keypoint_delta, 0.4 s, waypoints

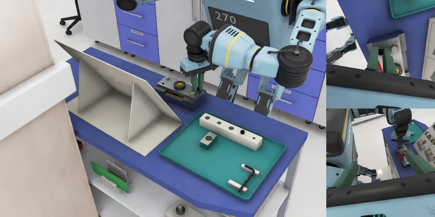R -30 490 1349, 62 46 -64, -71 -3 -71, 110. L 77 774 1062, -1 100 0, -92 -1 -40, 12. Base. Camera 839, -4 63 77, 100 6 0

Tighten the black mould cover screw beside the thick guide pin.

R500500500 L499500500513500522490500478 B500500500
